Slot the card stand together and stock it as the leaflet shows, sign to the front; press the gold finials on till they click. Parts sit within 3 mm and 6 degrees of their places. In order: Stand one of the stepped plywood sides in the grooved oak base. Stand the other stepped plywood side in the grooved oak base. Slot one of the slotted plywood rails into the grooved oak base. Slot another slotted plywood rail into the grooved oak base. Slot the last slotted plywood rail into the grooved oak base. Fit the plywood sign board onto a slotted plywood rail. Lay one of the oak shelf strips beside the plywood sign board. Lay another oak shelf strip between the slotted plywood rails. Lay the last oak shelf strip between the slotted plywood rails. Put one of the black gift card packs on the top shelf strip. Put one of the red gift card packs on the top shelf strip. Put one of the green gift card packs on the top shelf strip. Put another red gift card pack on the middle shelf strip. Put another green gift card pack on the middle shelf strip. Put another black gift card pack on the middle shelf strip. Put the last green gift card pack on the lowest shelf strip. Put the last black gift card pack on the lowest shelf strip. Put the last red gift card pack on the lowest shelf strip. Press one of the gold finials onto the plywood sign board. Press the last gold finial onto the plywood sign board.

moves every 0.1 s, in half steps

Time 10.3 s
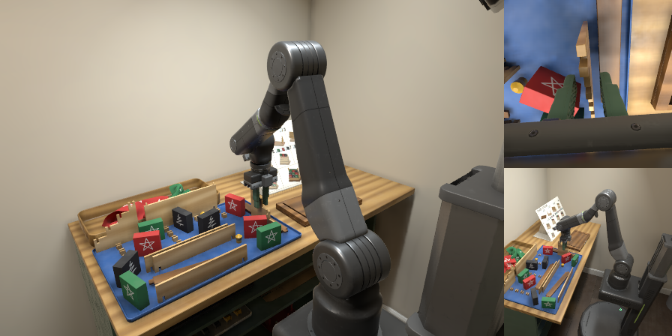C521 R505633502500600500580500560026e524512435

R501518498
hold
hold
hold
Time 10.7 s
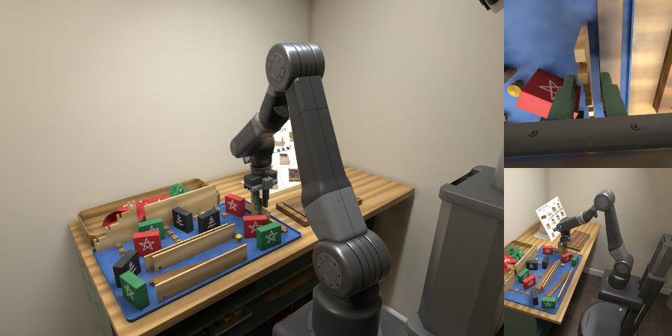C521 R505635502500600500580500560026e523513436

R501498498500500500474
hold
hold
hold
hold
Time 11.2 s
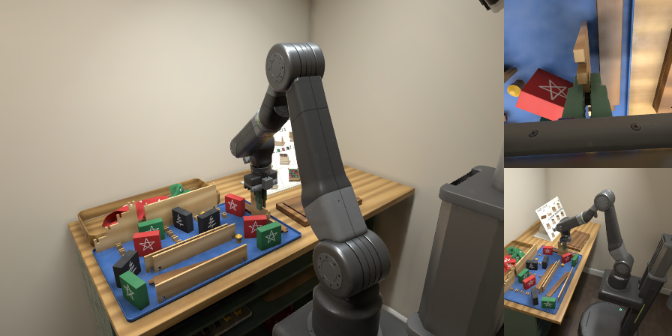C521 R505635502500600500580500560005e523513436

hold
R501488498
R501470498
R521458512
R558460536500502500500
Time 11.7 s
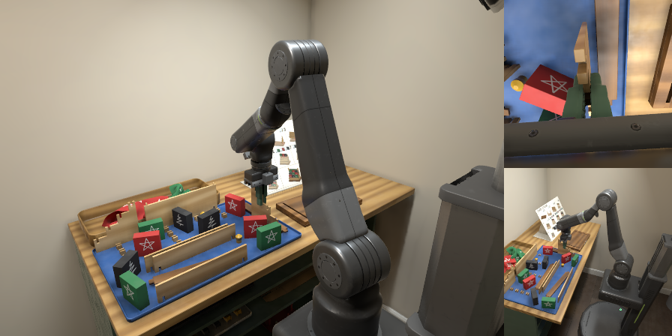C521 R507630502500600500580500560006e526511434

R588470559
R603482569501502498500
R609488570501504498500
R611492568
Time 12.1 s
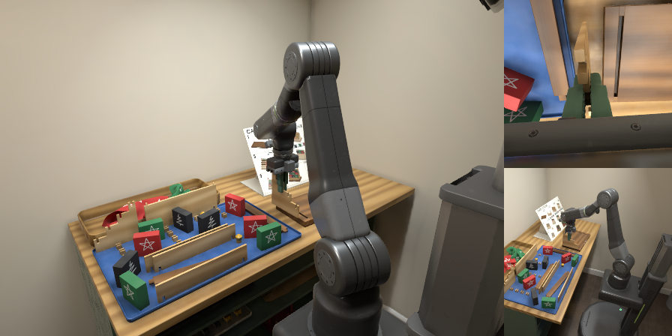C521 R528625517500600500581500558006e534513441

R609496570
R609498570501502498500
R609498570501504498500
R609498570
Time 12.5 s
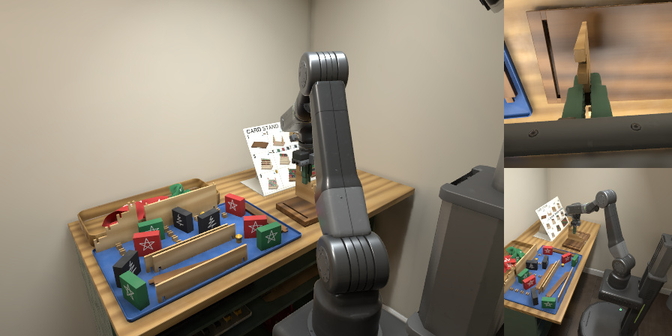C521 R552625532500600500582500557006e543519453

R609500570501502498500
R609502570501504498500
R604504567
R596506561502502501500
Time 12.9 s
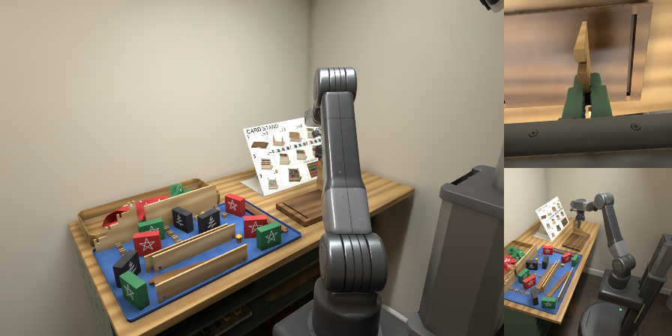C521 R575626548500600500583500555006e554530466

R576506548502502501500
R551508531
R526508515
R511504505
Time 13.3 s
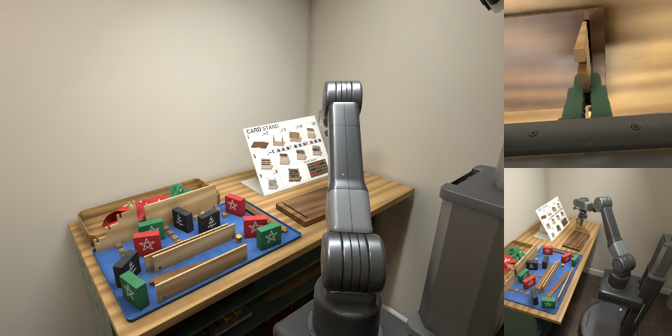C521 R588628556499600500584501554006e560538473

hold
hold
hold
R497502498
R497506498
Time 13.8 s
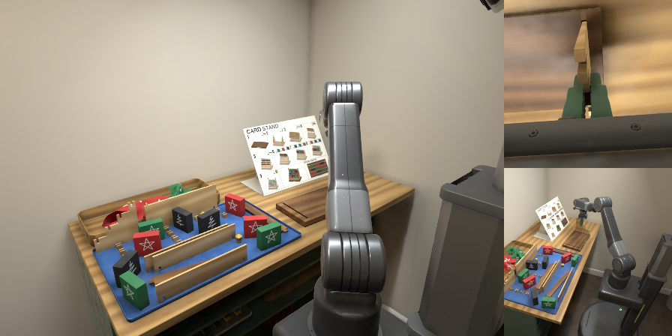C521 R588628556500600500584500554006e560538473

R498510499
R501512498
R499512497
R499512497
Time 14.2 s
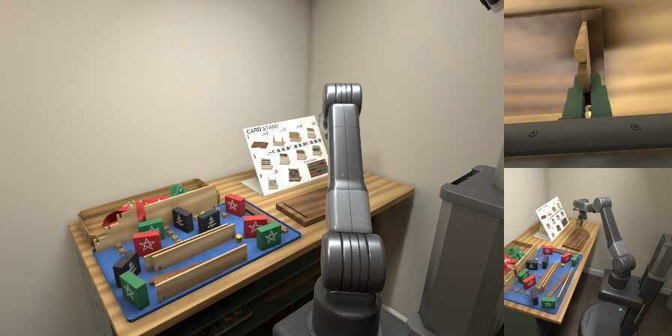C521 R588631556500600500584500554006e560539474

R499512497
R499510497
hold
hold
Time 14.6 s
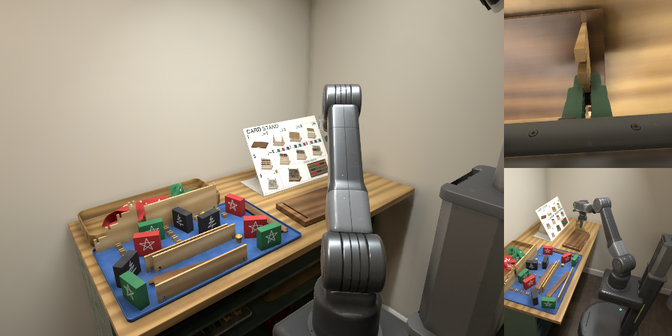C521 R588633556500600500584500554006e560540474

R499500497500500500510
R499500497500500500507
hold
hold
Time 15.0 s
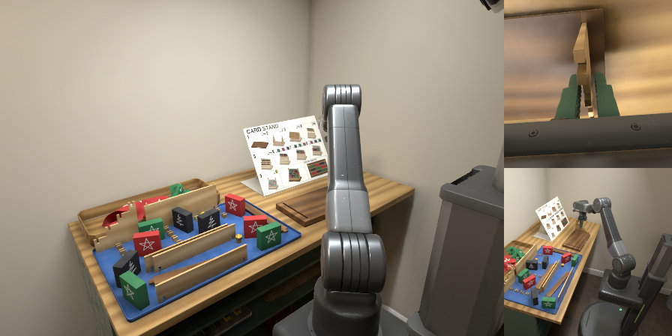C521 R588634556500600500584500554016e560540475

hold
hold
R501494498
R501478498
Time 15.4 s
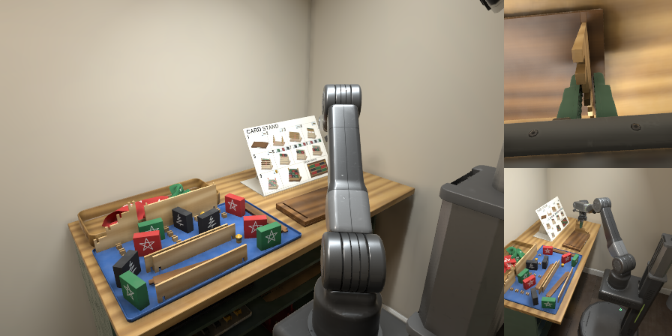C521 R588633556500600500584500554013e560540475

R499454497
R493420496502502501500
R482398491500504500500
R446410476500512500500
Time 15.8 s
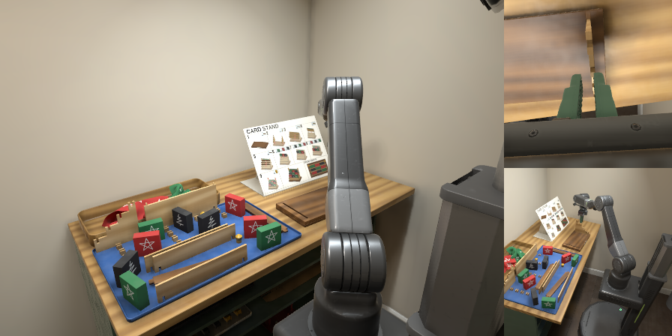C521 R585616555500600500585500552013e559535470

R406436461500520500500
R383460451500524500500
R377474450500526500500
R377484450500528500500
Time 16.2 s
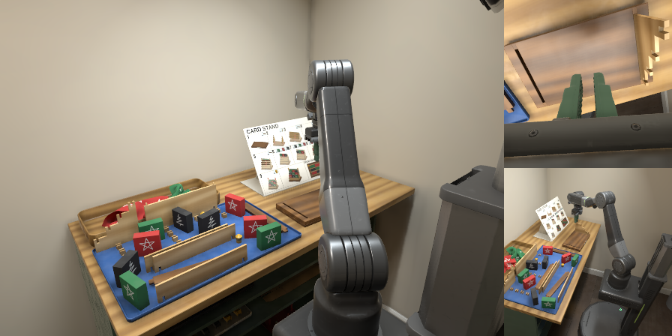C521 R560608546500600501593500535013e548523459

R376488449500528500500
R376490449500526500500
R376492449499526502500
R376496449499526502500
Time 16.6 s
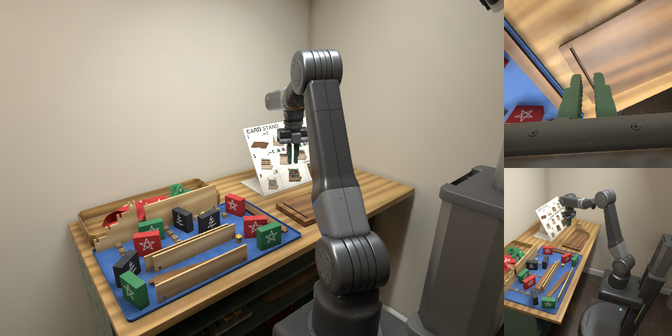C521 R533607535500600501599500516013e537517449

R376498449499528502500
R376498449500528500500
R376500449500526500500
R376500449499526502500
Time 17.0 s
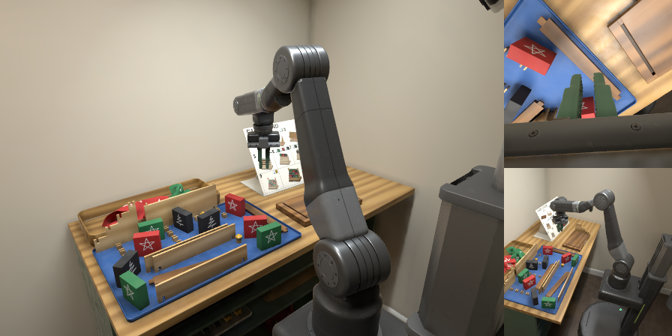C521 R506607524501600501600499496013e527514441

R377502450501528503500
R377504450501528503500
R376504449499526502500
R376504449500526500500
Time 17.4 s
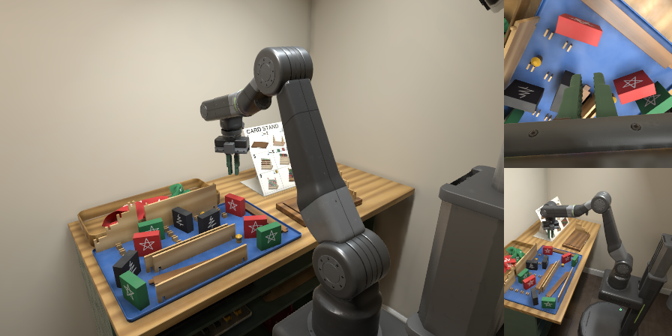C521 R479608514501600500597500475013e517515436

R377504450500528500500
R377504450499528502500
R376506452499526502500
R376504452501526503500
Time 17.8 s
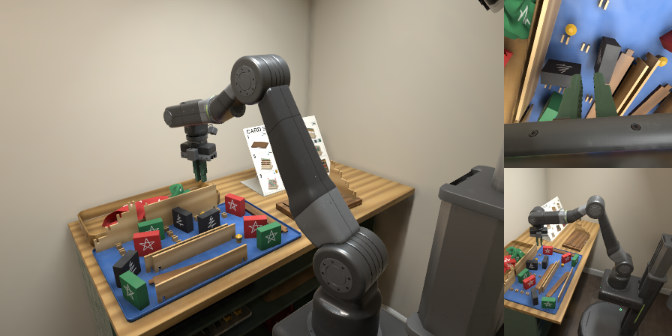C521 R451609503501600500590499456013e505518433

R377506450501528503500
R377506450500528500500
R377506450500526500500
R377508450501526503500
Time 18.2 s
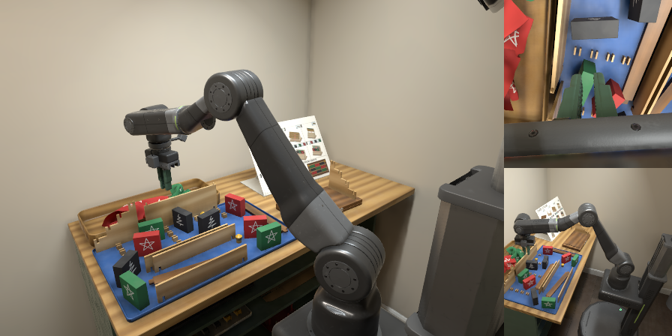C521 R424611492501600501579500439013e490526431

R379508451501526503500
R379512451499528502500
R382516453499526502500
R401522461500522500500
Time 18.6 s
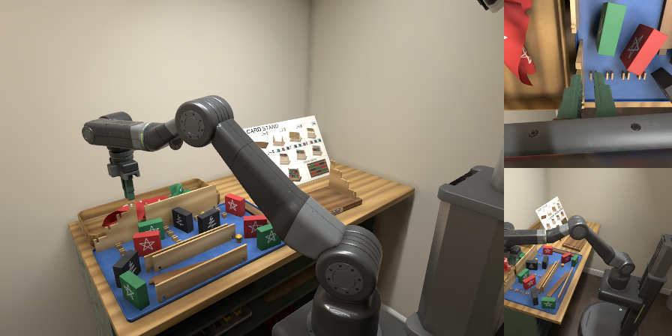C521 R398614482501600500565500424013e474539428

R426526470502516501500
R461532483501510503500
R489532495
R502520501
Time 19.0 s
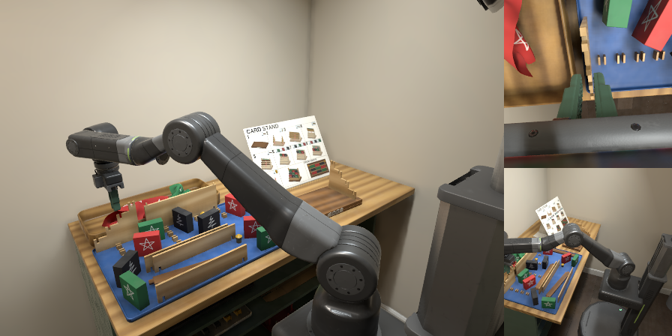C521 R390621479500600500560500420013e466548427

hold
hold
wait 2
R504498501
R506498502
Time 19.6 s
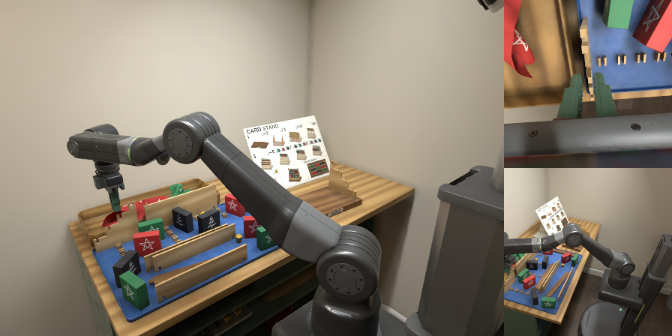C521 R390621479500600500560500420013e466548427

R506498502
hold
hold
R503514499500500500513
R504534501
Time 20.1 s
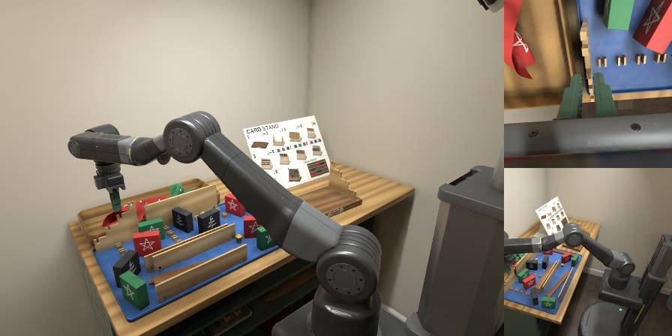C521 R391622479500600500560500420013e466548428

R504544501
R503544499
R504540498
R503532499
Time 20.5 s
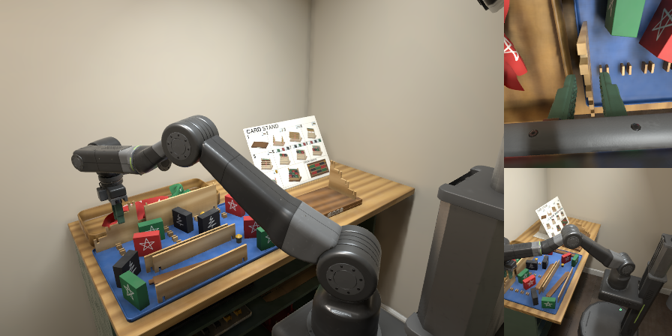C521 R391632479500600500560500420026e465551428

R503518499
hold
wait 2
R503498499500500500474
hold
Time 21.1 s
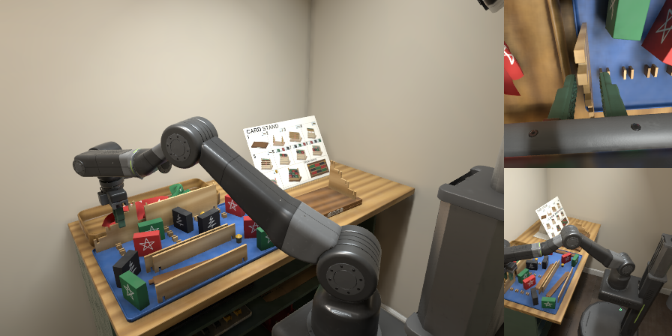C521 R391635479500600500560500420026e465551428

hold
hold
hold
hold
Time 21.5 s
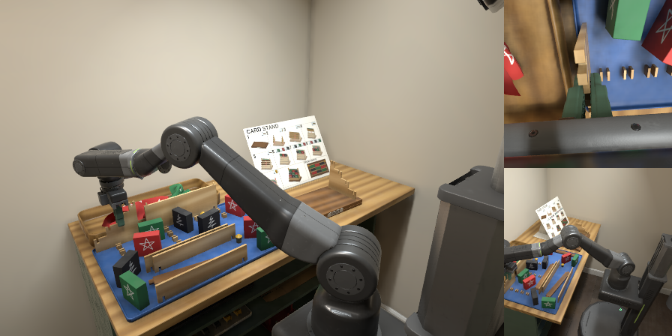C521 R391635479500600500560500420006e465552428

R503486499
R503466499
R503432499
R503398499
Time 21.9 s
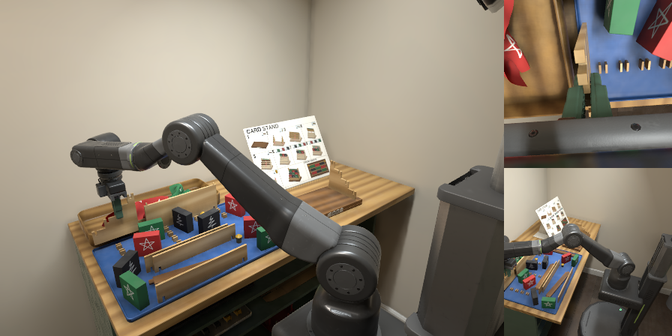C521 R391625479500600500560500420006e466549428

R518382505500494500500
R549388513500486500500
R583408524500478500500
R610438532500468500500
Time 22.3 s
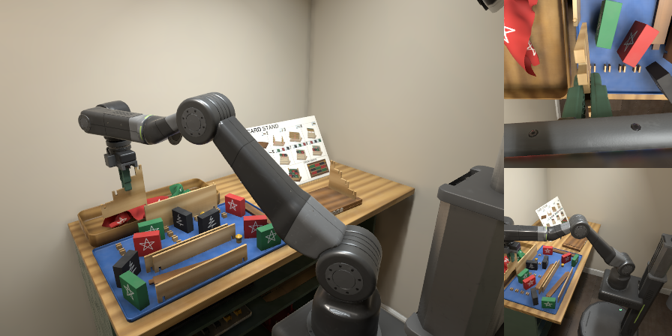C521 R403603483500600501570501429006e475538427

R626464538498462499500
R633480538498462499500
R633488538500462500500
R635494539501462498500
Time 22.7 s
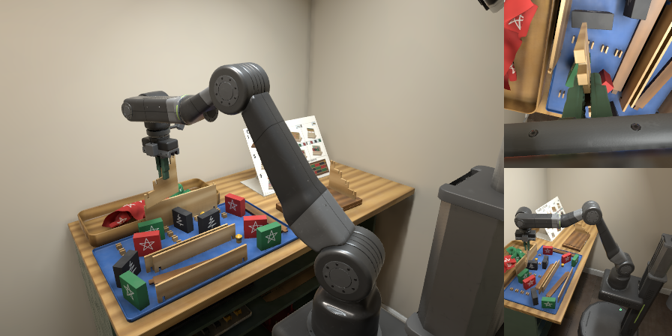C521 R431600492499600500588501452006e494522427

R635500539501462498500
R633504538500460500500
R633506538500460500500
R633508538501462498500
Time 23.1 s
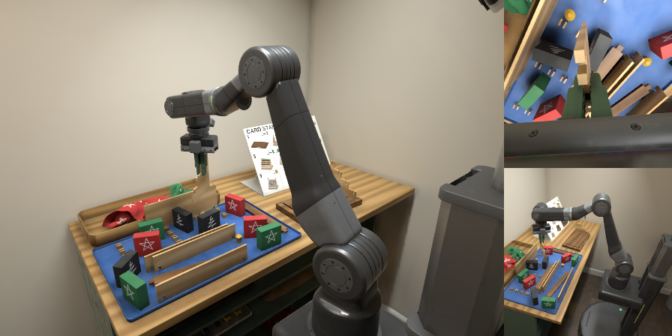C521 R460601500499600500598501480006e509514428

R632510540501462498500
R632512540501460498500
R633514538501460498500
R632518537501462498500
